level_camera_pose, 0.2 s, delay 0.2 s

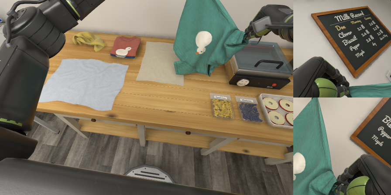R 337 264 421, 5 89 45, 11 -45 89, 0, tips 15 43 124, 23 53 127, 3 48 125, -13 47 121, -28 49 110. L 146 139 590, 63 64 44, -52 77 -38, 0, tips 17 -45 125, 21 -57 127, 4 -46 125, -12 -47 122, -28 -49 110. Base. Head 8 56. Camera 1428, 0 83 55, 100 0 0
R584566355505589545511455589000t500500500i500500500m500500500r500500500l500500500 L536535397563564544448577462000t500500500i500500500m500500500r500500500l500500500 B500500500 E500500

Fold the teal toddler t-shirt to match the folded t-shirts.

R583578353504593537507463593000t507542473i495471485m503487492l500501500 L535547396560568542445573459000t505458472i498530486m501511493r500499500 E499500
